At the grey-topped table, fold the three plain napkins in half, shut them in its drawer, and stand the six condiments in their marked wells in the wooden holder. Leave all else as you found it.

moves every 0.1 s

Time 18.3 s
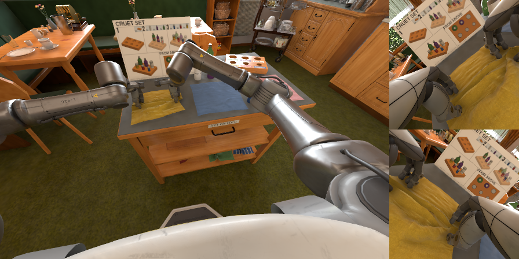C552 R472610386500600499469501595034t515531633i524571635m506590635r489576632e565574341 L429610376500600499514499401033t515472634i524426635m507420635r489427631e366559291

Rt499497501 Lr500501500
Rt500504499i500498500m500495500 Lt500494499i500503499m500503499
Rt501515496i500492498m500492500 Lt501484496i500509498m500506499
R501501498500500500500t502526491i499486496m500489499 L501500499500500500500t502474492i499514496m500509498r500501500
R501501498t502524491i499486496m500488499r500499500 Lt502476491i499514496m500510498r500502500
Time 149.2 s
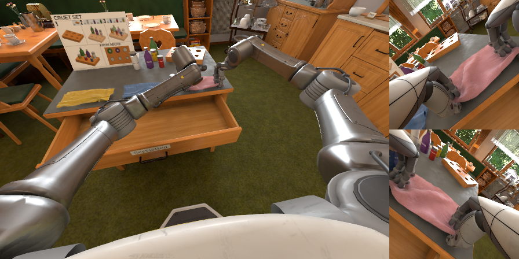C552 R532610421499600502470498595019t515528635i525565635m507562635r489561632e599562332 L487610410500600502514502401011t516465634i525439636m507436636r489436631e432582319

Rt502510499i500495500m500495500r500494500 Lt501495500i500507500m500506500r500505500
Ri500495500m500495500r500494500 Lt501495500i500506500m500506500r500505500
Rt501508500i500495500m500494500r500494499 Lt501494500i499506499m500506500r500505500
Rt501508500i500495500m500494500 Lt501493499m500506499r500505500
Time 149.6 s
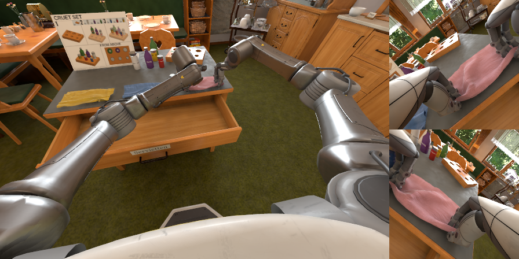C552 R532610421499600502470498595006t516535635i525559636m507556636r489553632e599562333 L487610409500600502514502401002t516463635i526446636m507443636r489443631e432582319

Rt502509499i500494500m500495500 Lt501492500m500506500r500505500
Rt502511498i500494499 Lt501491497i499505498m500503498r500504500
Rt502511499i500495499 Lt503478492i497512495m499506496
Lt504466485i495518492m499510494
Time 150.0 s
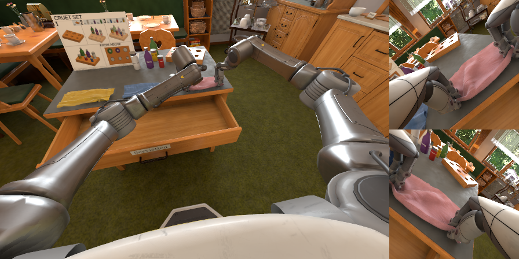C552 R532610421499600502470498595000t516538636i525554636m507552636r489551631e599562333 L487610409500600502514502401000t517461635i526447635m507446635r489448631e432582319

Rt502517495i498493498m499496498 Lt505464484i494519491m499511495
Rt504529488i496486494m499492495 Lt505464484
Rt505539482i494481491m499489494 Lt505464484
Rt505538482m499489494 Lt505464484
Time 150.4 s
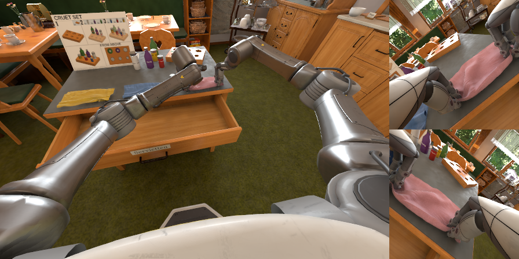C552 R532610421499600502470498595000t517540636i526552635m508553636r489551631e599562333 L487610410500600502514502401000t517461635i526447635m508447636r489448631e432582319

Rt505538483 Lt505464484
Rt505538483 Lt505464484
Rt505538483 Lt505464484
Rt505538483 Lt505464484
Rt505538483 Lt505464484
Rt505538483 Lt505464484
Rt505538483 Lt505464484
R499501500t505538483 Lt505464484
R499500500t505538483 L500500499t505464484
R499498499t505538483 L500498499t505464484
R500495499t505538483 L500495499t504465484
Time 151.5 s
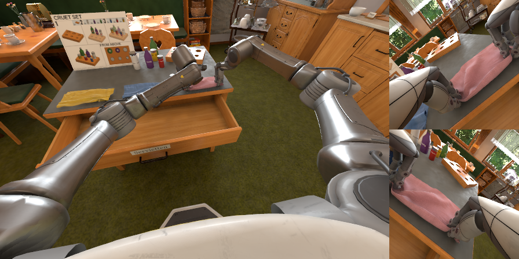C552 R532609421499600502470498595000t517540636i526552635m509553636r489551631e599562332 L487609409500600502514502401000t517459635i526447635m508447636r489448631e432581319

R500491499t505537483 L500492499t504466484
R499488498t505537483 L500489498t504466484
R499484496t505537483 L500485497t504466484
R500481495499500499500t505537483 L499482496499500500500t504466484
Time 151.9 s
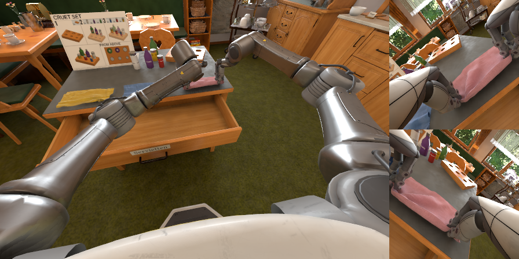C552 R532605420499600502470498595000t517540636i526552635m509553636r489551631e600560332 L487605409500600502514502401000t517459635i526447635m508447636r489448631e432580319

R501480495t505537483 L500481495t504466484
R501481494498500499500t505537483 L500480495499500500500t504466484
R501481493t505537483 L501480494499500500500t504466484
R501480491t505537483 L500481491t504466484
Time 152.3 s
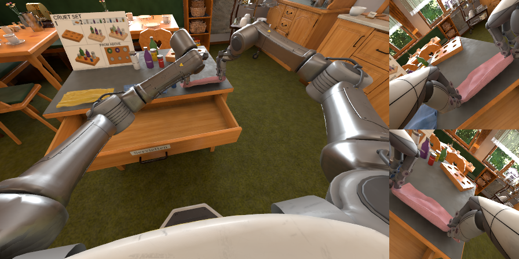C552 R533597418500600500470500595000t517540636i526552635m509553636r489551631e601556332 L488597407500600500514500401000t517459635i526447635m508447636r489448631e432576321

R501481488t505537483 L500481488499500499500t504466484e495489503
R501480485499500500500t505537483 L501480486t504466484e490484503
R501481483t505537483 L501481484499500500500t504466484e490484503
R502482482t505537483 L501483483t504466484
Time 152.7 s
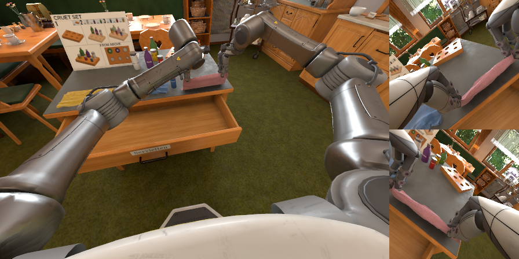C552 R534590412500600499470501595000t517540636i526552635m509553636r489551631e604552330 L488590401500600499514499401000t517459635i526447635m508447636r489448631e428571322

R502485482t505537483 L500485482t504466484
R501487482499500500500t505537483 L500487482499500500500t504466484
R500491481t505537483 L500491482t504466484
R499493481499501499500t505537483 L499494482t504466484
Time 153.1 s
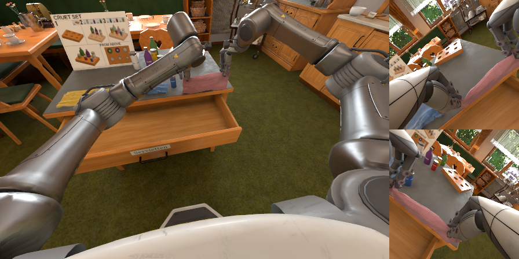C552 R534585405500600499470501595000t517540636i526552635m509553636r489551631e608549328 L488585394500600499514499401000t517459635i526447635m508447636r489448631e426571322

R498495480499501499500t505537483 L497496481499500500500t504466484
R496496479498501500500t505537483 L495497480498500500500t504466484
R494498481t505537483 L494497482t504466484
R493498485499501500500t505537483 L493498485t504466484
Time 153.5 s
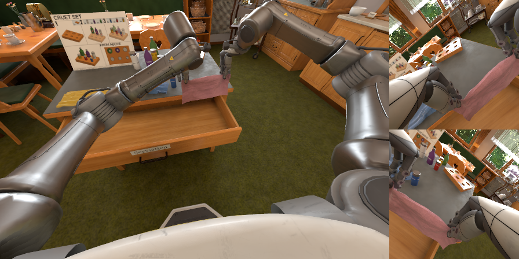C552 R533584398501600497472503596000t517540636i526552635m509553636r489551631e611547326 L487584387500600497514497401000t517459635i526447635m508447636r489448631e423573321

R492499489499501499500t505537483 L492499489499500500500t504466484
R492500493t505537483 L492501493t504466484
R492504495t505537483 L492504496499500499500t504466484
R492507497499500500500t505537483e494509505 L492507497499500500500t504466484
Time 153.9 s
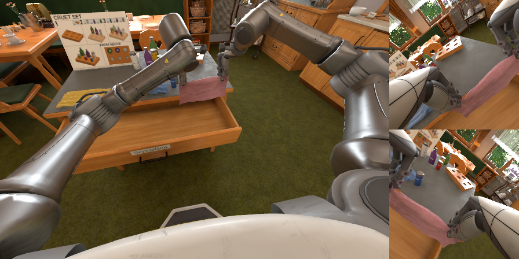C552 R530586395501600496472504596000t517540636i526552635m509553636r489551631e610547327 L484586385501600496514496401000t517459635i526447635m508447636r489448631e420575319

R492510497t505537483 L492510497499500500500t504466484
R492512497t505537483 L492513497499500500500t504466484
R491514496t505537483 L491515497t504466484
R491516497t505537483 L491516497t504466484e491508495
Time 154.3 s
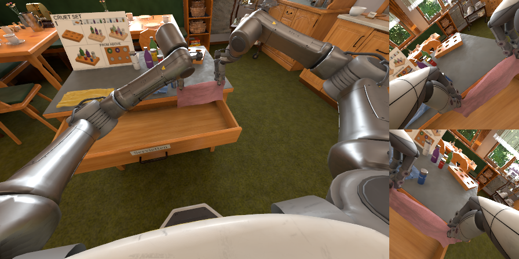C552 R526591394501600495472505596000t517540636i526552635m509553636r489551631e608551328 L481591384501600495515495401000t517459635i526447635m508447636r489448631e418579318

R493514498t505537483 L493513497t504466484
Rt505537483 L496507498t504466484
R499501498499500500500t505537483 Lt504466484
Rt505537483 Lt504466484
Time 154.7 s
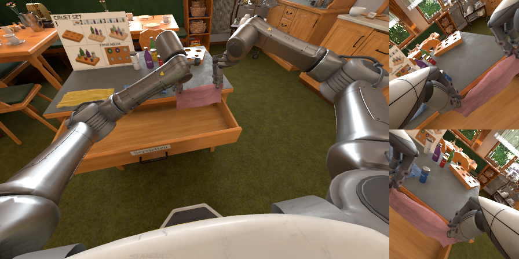C552 R525594394501600495472505596000t517540636i526552635m509553636r489551631e607553329 L480595384501600495514495401000t517459635i526447635m508447636r489448631e415581316

Rt505537483 Lt504466484
Rt505537483 Lt504466484
Rt505537483 Lt504466484
Rt505537483 Lt504466484
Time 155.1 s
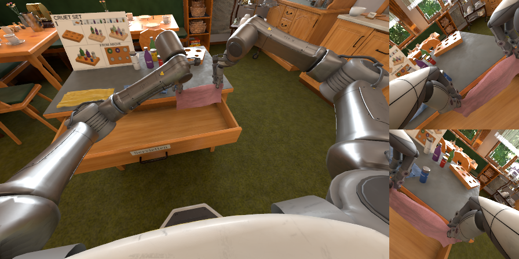C552 R525594394501600495472506596000t517540636i526552635m509553636r489551631e607552329 L480595384501600495514495401000t517459635i526447635m508447636r489448631e415581316

Rt505537483 Lt504466484
Rt505537483 Lt504466484
Rt505537483 Lt504466484
Rt505537483 Lt504466484e492488502
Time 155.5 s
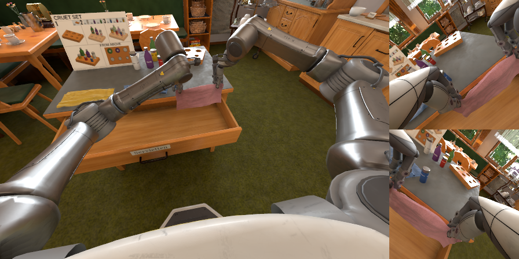C552 R525594394501600495472506596000t517540636i526552635m509553636r489551631e607552329 L480595384501600495514495401000t517459635i526447635m508447636r489448631e415581316

Rt505537483 Lt504466484e482469505
Rt505537483 L499498499t504466484e476456505
Rt505537483 Lt504466484e478451504
Rt505537483 Lt504466484e481449502
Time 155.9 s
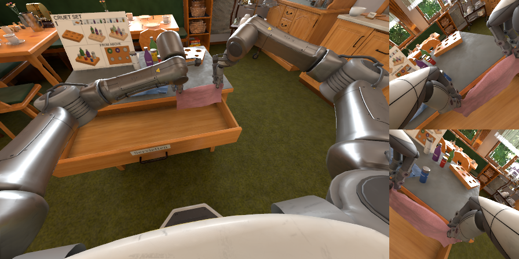C552 R526594394501600495472506596000t517540636i526552635m509553636r489551631e607552329 L480595384500600495514495401000t517459635i526447635m508447636r489448631e407565318

Rt505537483 Lt504466484e488448502
Rt505537483 Lt504466484e492456500
Rt505537483 Lt504466484
Rt505537483 Lt504466484
